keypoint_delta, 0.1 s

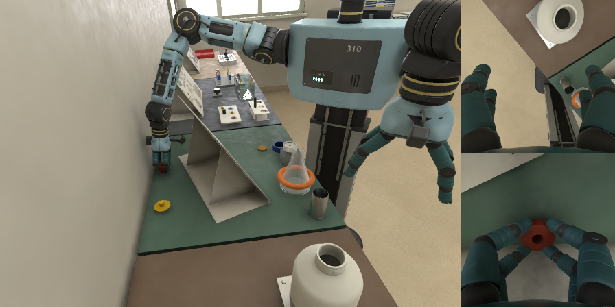R -293 580 833, -12 99 -2, 9 -1 -100, 16, tips 20 -14 128, 19 18 130, -19 13 129, -19 -17 130. L 252 279 341, 0 100 0, -86 0 52, 112, tips 19 66 131, 19 -66 131, -19 -66 131, -19 66 131. Base. Camera 613, -3 54 84, 100 6 0

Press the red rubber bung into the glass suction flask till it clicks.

R503467489501500486499500515t499513495i500472485m500479488r500527486 L500500500501500500501500500 B500500500
